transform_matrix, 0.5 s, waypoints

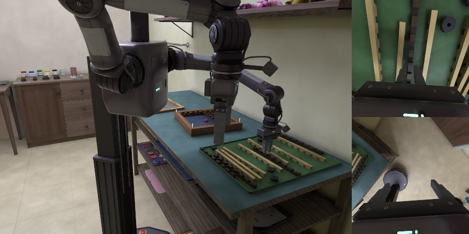R 433 -359 389, 0 0 -100, 0 -100 0, 110. L 581 281 43, 0 0 -100, -73 -68 0, 18. Base. Camera 495 -901 608, -29 90 -34, 95 31 0
right matrix: 1.000 0.000 -0.002 0.433 0.000 -1.000 0.002 -0.359 -0.002 -0.002 -1.000 0.389; gripper: 0.110
left matrix: 0.680 -0.733 -0.002 0.581 -0.733 -0.680 0.003 0.281 -0.004 0.000 -1.000 0.043; gripper: 0.018
base: 0.000 0.000 0.000

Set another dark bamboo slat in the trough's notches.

right matrix: 1.000 0.000 -0.003 0.433 0.000 -1.000 0.001 -0.359 -0.003 -0.001 -1.000 0.389
left matrix: 0.681 -0.733 0.002 0.581 -0.733 -0.681 0.005 0.282 -0.002 -0.004 -1.000 0.028
